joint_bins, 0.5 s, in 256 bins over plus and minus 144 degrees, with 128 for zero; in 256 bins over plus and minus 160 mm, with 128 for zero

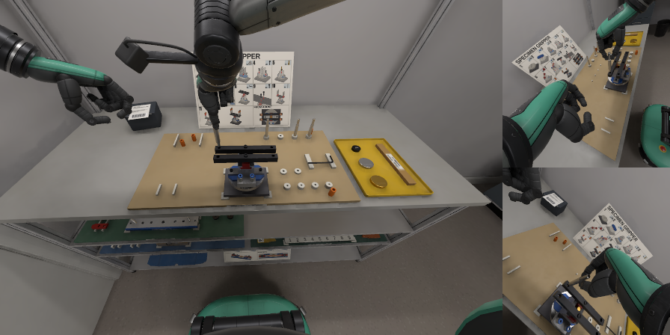R joints 140 16 -116 105 87 -56 77, 496 62 234, 5 0 -100, 96 26 5, 0, tips 15 37 124, 16 56 126, 6 45 63, -10 43 56, -22 42 51. L joints 117 74 -95 95 127 -74 -18, 480 272 248, -24 -24 -94, -70 71 0, 4, tips 18 -33 106, 18 -61 108, 6 -43 74, -10 -40 66, -22 -39 60. Torso joints 228. Base. Head -3 40. Camera 146 -4 457, 67 -4 -74, -5 -100 1

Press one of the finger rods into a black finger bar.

127 128 127 129 126 129 129 0 128 128 128 128 128 128 128 128 128 128 128 128 128 128 128 128 128 128 128 128 128 128 12 128 128 128 128 128 128 128 128 128 128 128 128 128 128 128 128 128 128 128 128 128
